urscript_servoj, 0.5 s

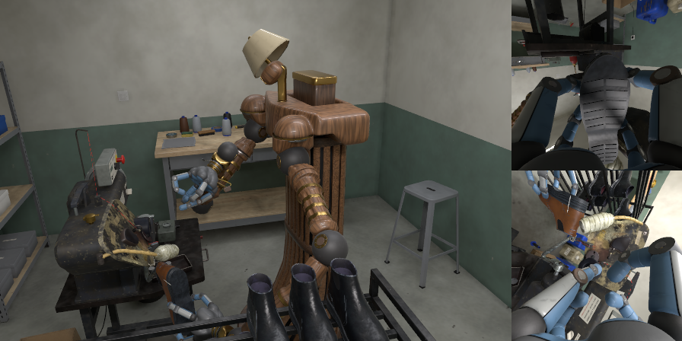R joints -15 47 -51 131 -1 -115 72, 527 245 1180, 74 40 -53, 64 -22 73, 14, tips 0 0 178, 34 0 132, 0 34 132, -34 0 132. L joints 87 76 -133 87 11 55 -7, 576 404 840, 51 -85 -11, 59 44 -67, 89, tips 0 72 178, 40 -3 178, 5 -37 178, -69 1 179. Torso joints 324. Base. Camera 635 1615 1823, -26 -90 -36, -96 29 -4
servoj([-0.2575, 0.8131, -0.8861, 2.2809, -0.0143, -2.0047, 1.2542]) # right
rq_move(236) # right
set_thumb([0.000, 0.000, 0.178]) # right
set_index([0.034, 0.000, 0.132]) # right
set_middle([0.000, 0.034, 0.132]) # right
set_ring([-0.034, 0.000, 0.132]) # right
servoj([1.5169, 1.3255, -2.3286, 1.5196, 0.1886, 0.9569, -0.1167]) # left
rq_move(139) # left
set_thumb([0.000, 0.072, 0.178]) # left
set_index([0.040, -0.003, 0.178]) # left
set_middle([0.005, -0.037, 0.178]) # left
set_ring([-0.069, 0.001, 0.179]) # left
set_torso([0.324])
set_base([0.000, 0.000, 0.0000])

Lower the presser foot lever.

set_ring([-0.034, 0.000, 0.133]) # right
servoj([1.3748, 1.4111, -2.3241, 1.5818, 0.1474, 0.7939, -0.0585]) # left
rq_move(158) # left
set_thumb([0.002, 0.043, 0.173]) # left
set_index([0.001, 0.017, 0.155]) # left
set_middle([-0.017, 0.002, 0.155]) # left
set_ring([-0.037, -0.023, 0.170]) # left
